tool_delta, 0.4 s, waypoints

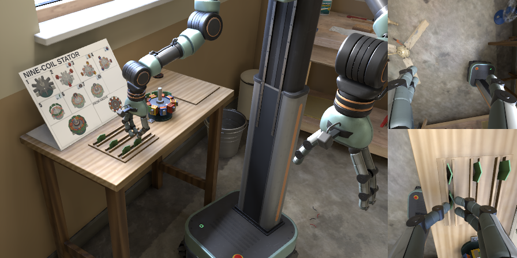R -177 768 1145, -5 100 4, -83 -7 56, 7, tips 0 -13 146, 12 12 147, -12 12 147. L 272 460 556, 0 100 0, -65 0 76, 126, tips 0 75 145, 12 -74 147, -12 -74 147. Base. Camera 835, 2 54 84, 100 -4 0

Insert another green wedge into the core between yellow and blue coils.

R499499516499501499501t500500500i500500499m500500500 L500500500500500500500 B500500500
